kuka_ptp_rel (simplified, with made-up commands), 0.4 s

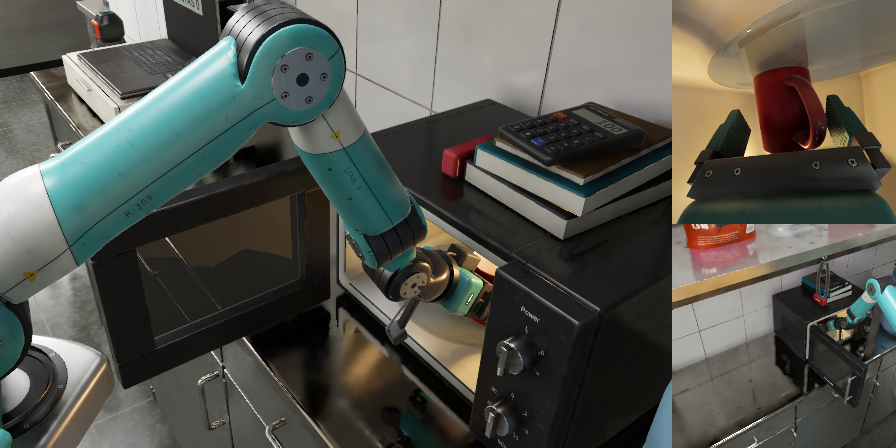R joints 53 55 105 -8 -35 -9, 619 -562 111, 59 -58 -56, 71 71 0, 94. Torso joints 952. Camera -123 -497 682, 83 16 -54, 19 -98 0

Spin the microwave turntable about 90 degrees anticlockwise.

PTP_REL {A1 1.43, A2 -3.53, A3 13.27, A4 -2.93, A5 -9.36, A6 -3.96}
GRIP(94.0)
